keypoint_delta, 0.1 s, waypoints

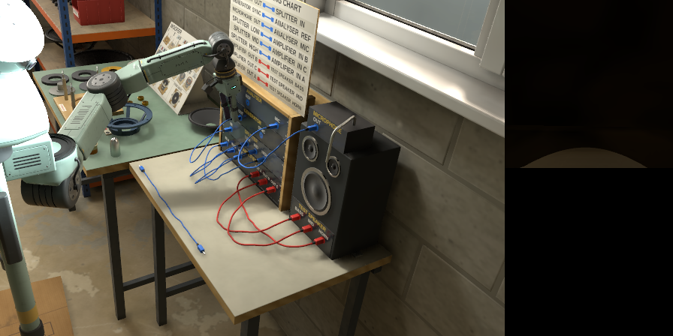R -16 741 1531, 18 98 11, 52 0 -86, 21. Base. Camera 954, 4 52 85, 100 -7 0

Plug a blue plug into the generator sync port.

R490490495501500501501500501 B500500500
